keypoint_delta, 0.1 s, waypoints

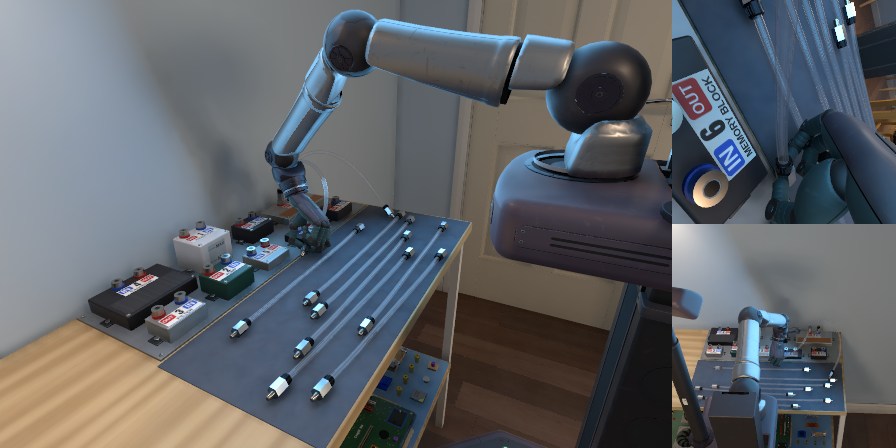R -85 446 847, -31 91 -29, 94 23 -26, 7, tips 17 30 107, 18 61 109, 6 43 74, -10 40 66, -22 39 59. Base. Camera 451, -1 40 91, 100 3 0

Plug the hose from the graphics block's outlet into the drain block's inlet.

R499499499508503499495500503t501508496i502491495m500500499r500500498l500500499 B500500500
